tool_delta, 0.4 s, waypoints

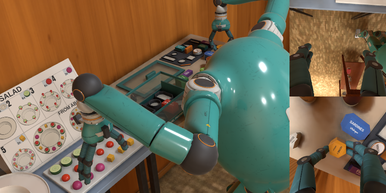R 281 913 1775, -2 99 -12, -99 0 17, 40, tips 0 -29 145, 12 28 147, -12 28 147. L -191 706 777, 1 100 0, 67 0 74, 126, tips 0 75 145, 12 -74 147, -12 -74 147. Base. Camera 960, -6 55 83, 99 12 0

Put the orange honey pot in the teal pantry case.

R504500481500500500482t500520493i500483496m500485496 B500500500
